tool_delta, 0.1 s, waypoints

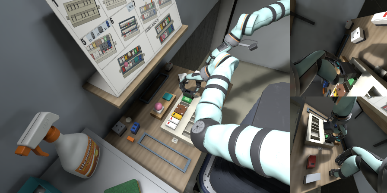R 261 548 568, 0 100 0, -98 0 -19, 22, tips 13 22 104, 18 57 106, 3 57 106. L 123 584 462, -23 95 -23, 79 5 -61, 38, tips 14 -14 104, 18 -66 105, 4 -64 105. Base. Camera 671, -11 79 61, 99 14 0

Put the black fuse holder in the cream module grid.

R500500500500500500499t499500501i500502499m500500499 L501500502500499501485t501479495i499515497m500506499 B500499500
